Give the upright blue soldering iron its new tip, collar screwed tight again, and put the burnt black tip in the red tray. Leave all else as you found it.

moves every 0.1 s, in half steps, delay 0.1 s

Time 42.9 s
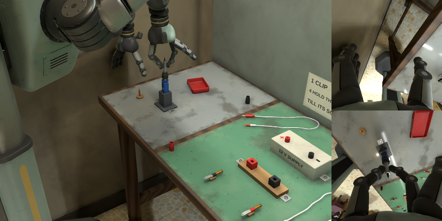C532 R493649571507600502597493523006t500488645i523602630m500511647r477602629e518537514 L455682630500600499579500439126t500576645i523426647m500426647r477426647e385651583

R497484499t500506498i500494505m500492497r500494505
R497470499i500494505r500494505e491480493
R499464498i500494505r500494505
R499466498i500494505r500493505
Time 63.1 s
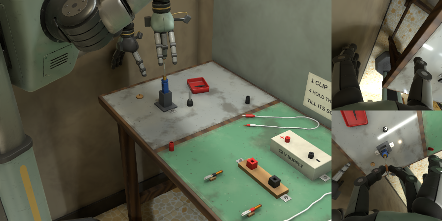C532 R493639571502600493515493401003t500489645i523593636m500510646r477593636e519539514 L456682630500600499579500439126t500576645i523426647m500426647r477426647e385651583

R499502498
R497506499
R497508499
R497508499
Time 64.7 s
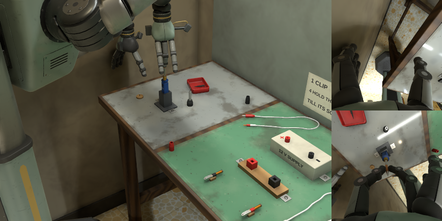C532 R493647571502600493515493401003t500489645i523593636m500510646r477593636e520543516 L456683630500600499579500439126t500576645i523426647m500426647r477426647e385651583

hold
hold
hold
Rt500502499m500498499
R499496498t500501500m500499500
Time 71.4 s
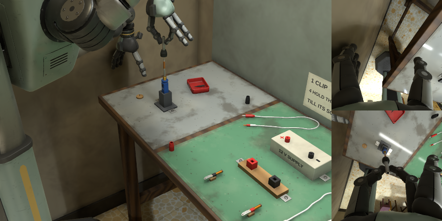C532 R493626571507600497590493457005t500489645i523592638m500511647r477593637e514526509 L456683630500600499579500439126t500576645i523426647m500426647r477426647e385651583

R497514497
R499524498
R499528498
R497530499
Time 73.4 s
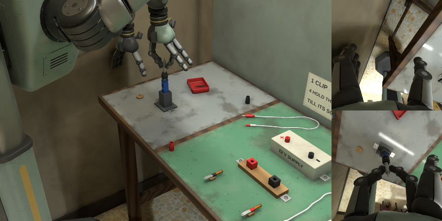C532 R493648571507600497590492457006t500488645i523592638m500512647r477592638e518538516 L455683630500600499579500439126t500576645i523426647m500426647r477426647e385651583

R497500499t500499500m500501500r500500501
R497504499500498500500t500499500m500501500
R497514499501482502500t500497500m500503500r500500501e500504504
R499524498502460504500t500493500i500503497m500506500r500503498e501506502
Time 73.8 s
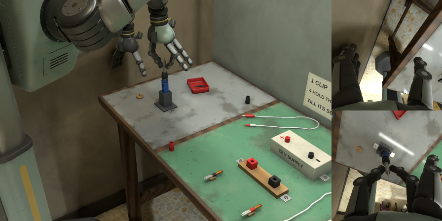C532 R493649570507600497590493458009t500487645i523592638m500513647r477593637e518539517 L455682630500600499579500439126t500576645i523426647m500426647r477426647e385651583

R499530498501438506500t500490500i500506495m500508500r500506495e512520497
R499530498501424508500t500490500i500508493m500508500r500508493e521538493
R501530497501430506500i500509493r500507494
R500526496500448504500i500507494
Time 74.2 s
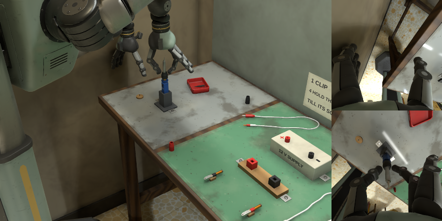C532 R493655571503600500600497500024t500479645i523593637m500521647r477597634e520543516 L455682630500600499579500439126t500576645i523426647m500426647r477426647e385651583

R497516499501472502500i500505496m500501499r500503497
Ri500504496
R497498499500498500500r500501499
Ri500504496
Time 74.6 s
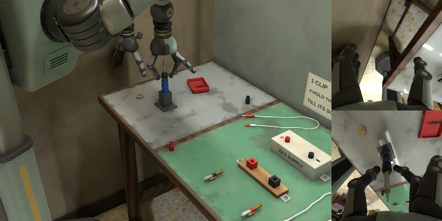C532 R493659570501600500597499524030t500475645i523599633m500523646r477602630e521545516 L456682630500600499579500439126t500576645i523426647m500426647r477426647e385651583

hold
R498498501500502500500t500503499m500499500
R498498501500508500500t500506499m500496500
R498498501500512500500
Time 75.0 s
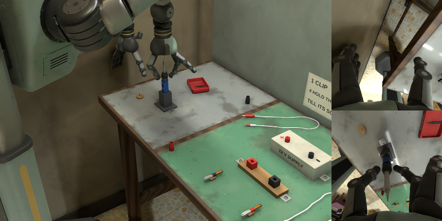C532 R493659570501600500597499524030t500476645i523598633m500523646r477602629e521545516 L456683630500600499579500439126t500576645i523426647m500426647r477426647e385651583

Rt500505500m500496500
Rt500504500m500496500
R499500498500502500500t500504500m500496500
Rt500502499i500504496m500497499
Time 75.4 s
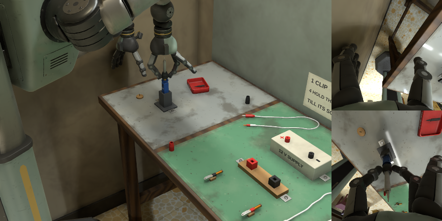C532 R493659571501600500598500519020t500481645i523598633m500519647r477602629e521545516 L456683630500600499579500439126t500576645i523426647m500426647r477426647e385651583

R497498499500504500500t500506497i500502498m500490496r500496503
R497498499500514500500t500511496i500499501m500483493r500494505
R497500499500550500500t500512495i500496503m500482492r500494505
R499498498500588500500i500495504m500482493r500494505
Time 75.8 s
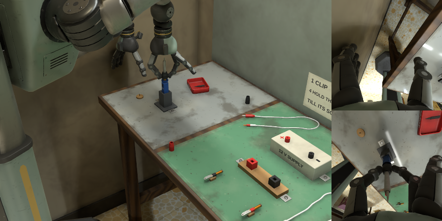C532 R493659571500600500599500513018t500482644i523597634m500518646r477600631e522546516 L456683630500600499579500439126t500576645i523426647m500426647r477426647e385651583

R499498498500606500500t500512495i500494504r500494505
R499498498500610500500i500494504r500493505e506518499
R497498499500612500500r500493504
R497498499500612500500i500495503r500493504
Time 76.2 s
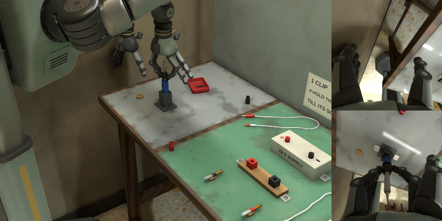C532 R493659571500600500576500435017t500482644i523590639m500517646r477591638e524551514 L456682630500600499579500439126t500576645i523426647m500426647r477426647e385651583

R497498499500610500500t500512496i500495503r500493504
R499498498500610500500r500493504e503514501
R499498498500610500500i500496502r500493504
R497498499500610500500r500493503
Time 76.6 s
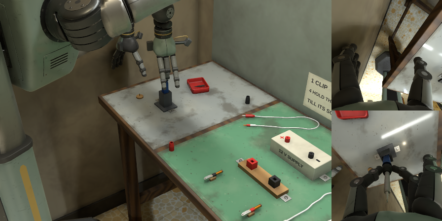C532 R493659571500600500503500400017t500482644i523585642m500517646r477583642e526554513 L456683630500600499579500439126t500576645i523426647m500426647r477426647e385651583

R497498499500612500500
R499498498500612500500i500498501e503516501
R497498499500612500500
R497498499500612500500
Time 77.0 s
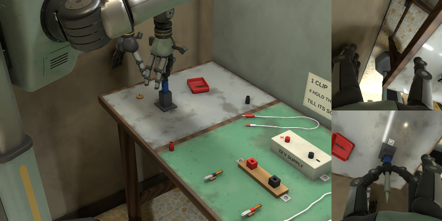C532 R493659570500600500436500423017t500483644i523582643m500517646r477577645e527558513 L456683630500600499579500439126t500576645i523426647m500426647r477426647e385651583

R497498499500612500500i500498501e496498506
R497498499500610500500e497490503
R497498499500610500500
R497498499500612500500e499500503
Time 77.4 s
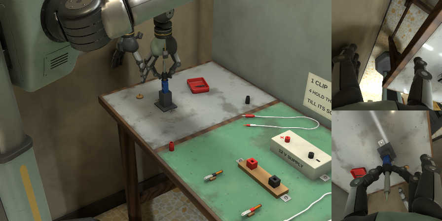C532 R493659570501600500400501507017t500483644i523581644m500517646r477577645e527559513 L456682630500600499579500439126t500576645i523426647m500426647r477426647e385651583

R500498500500610500500e497490503
R498498501500610500500
R497498499501610502500e502512499
R497498499500610500500e500494500
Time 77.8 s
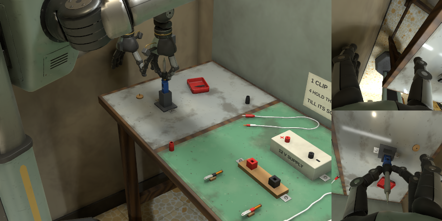C532 R493659571501600500430501572017t500483644i523580644m500517646r477577645e527559513 L456682630500600499579500439126t500576645i523426647m500426647r477426647e385651583

R497498499500612500500e497492503
R497498499500602500500
R497498499500566500500
hold
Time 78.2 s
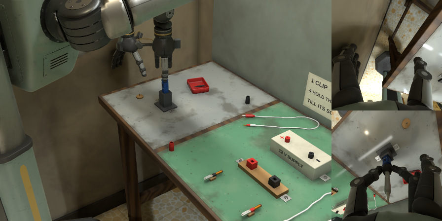C532 R493659571500600500510500600017t500483644i523580644m500517646r477577645e527559513 L455683630500600499579500439126t500576645i523426647m500426647r477426647e385651583

hold
hold
R497498499500494500500t500506498m500491497
R499498498500488500500t500499500m500499500
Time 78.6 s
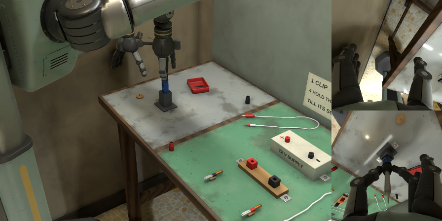C532 R493659570501600500513500599017t500483644i523580644m500517646r477577645e527559513 L456682630500600499579500439126t500576645i523426647m500426647r477426647e385651583

R500498500500488500500m500501500
R497498499500484500500t500499500
R497498499502448499500m500501500e495488504
R497498499502410499500t500499500i500501499m500501500r500502499
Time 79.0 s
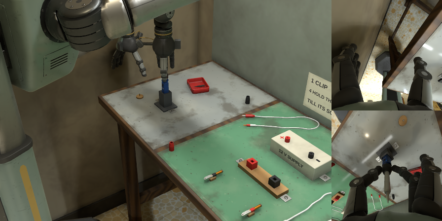C532 R493659571500600500504500600021t500481645i523580644m500519646r477577645e527559513 L456682630500600499579500439126t500576645i523426647m500426647r477426647e385651583

R497498499500392500500t500498500m500502500
R497500499499388498500t500497500e492482508
R497498499499390498500i500503499m500501500r500502499
R497496499500390500500t500499500i500502499m500499500
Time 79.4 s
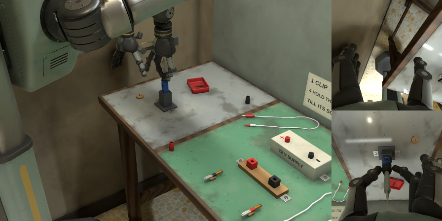C532 R493659571501600500428500569024t500479645i523581644m500521646r477579644e525554514 L456683630500600499579500439126t500576645i523426647m500426647r477426647e385651583

R497498499500388500500t500499500i500510494m500499500r500510495e493484505
R499500498500390500500i500513492m500500501r500513493
R497498499500388500500t500499500i500513491m500501500r500517490e489478509
R497498499500388500500i500512491m500501500r500514490
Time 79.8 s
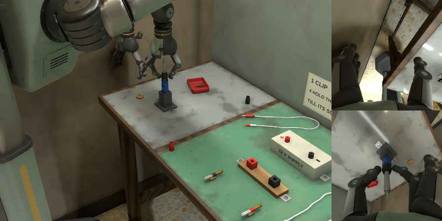C532 R493659570500600500400500504025t500478645i523589639m500520646r477587640e525552514 L456682630500600499579500439126t500576645i523426647m500426647r477426647e385651583

R497498499502390499500r500510492
R497498499502390499500i500506495r500506495e487482510
R497498499499390498500
R497498499499390498500e500502504
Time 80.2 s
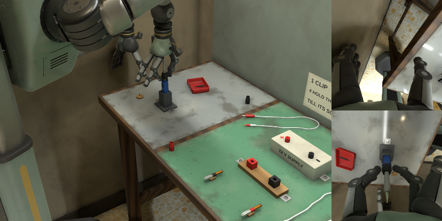C532 R493659570500600500438500422026t500477645i523601630m500521646r477602630e522546516 L456683630500600499579500439126t500576645i523426647m500426647r477426647e385651583

R500498500500388500500
R499500498500390500500
R497498499500390500500e502504499
R497498499500388500500
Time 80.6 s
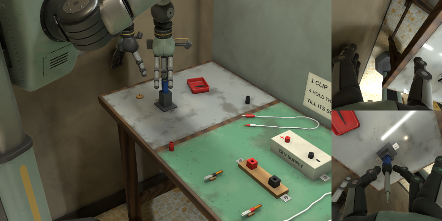C532 R493659571500600500506500400026t500477645i523602629m500521646r477602629e522546516 L456683630500600499579500439126t500576645i523426647m500426647r477426647e385651583

R499500498500390500500
R498498501502390499500e501504502
R497498499502390499500
R499498498500390500500e501504502
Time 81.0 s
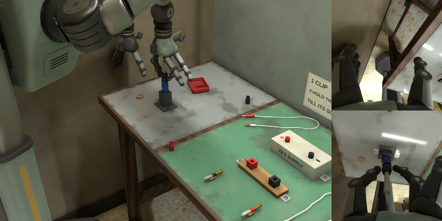C532 R493659571500600500585500447026t500477645i523602629m500521646r477602629e522546516 L455682630500600499579500439126t500576645i523426647m500426647r477426647e385651583

R497498499500390500500e501506502
R497500499500398500500
R497498499500438500500
R497496499499476498500
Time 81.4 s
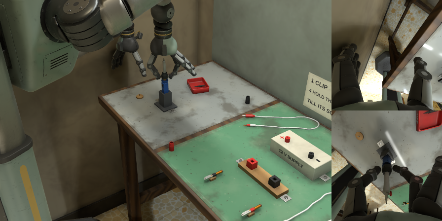C532 R493659571500600500598500520026t500477645i523602629m500521646r477602629e522546516 L456683630500600499579500439126t500576645i523426647m500426647r477426647e385651583

hold
hold
R499500498502508499500t500502500m500499500
R499500498502512499500t500505500m500495500
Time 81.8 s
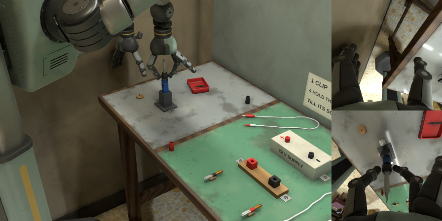C532 R493659571501600500597499524026t500477645i523602629m500521646r477602629e521546516 L456682630500600499579500439126t500576645i523426647m500426647r477426647e385651583

R499498498500508500500
Rt500505500m500495500
R497498499500502500500t500501500m500499500
R497498499500504500500t500505498i500498501m500492497r500498501
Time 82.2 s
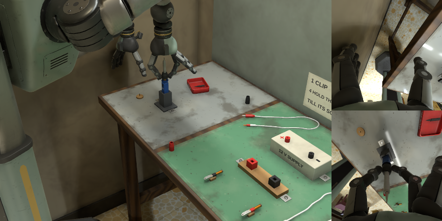C532 R493659571501600500598499519020t500481645i523602629m500518647r477602629e522546516 L456682630500600499579500439126t500576645i523426647m500426647r477426647e385651583

R497498499500504500500t500510496i500494505m500485494r500494505
R497498499500512500500t500513495i500494505m500480492r500494505
R497498499500550500500i500494505r500494505
R497498499500590500500t500513495i500494505r500494505
